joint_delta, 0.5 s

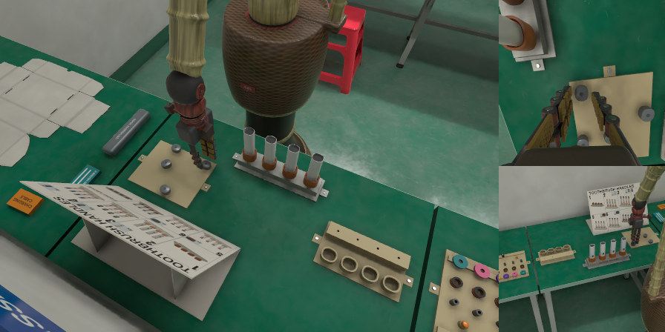R joints -5 20 43 93 0 23 -84, 530 42 58, 0 0 -100, 100 -3 0, 35. Torso joints 298. Base. Camera 895 424 787, -47 -29 -84, -50 86 -2

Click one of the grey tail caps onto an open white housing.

R498523508487499483508500 B500500500
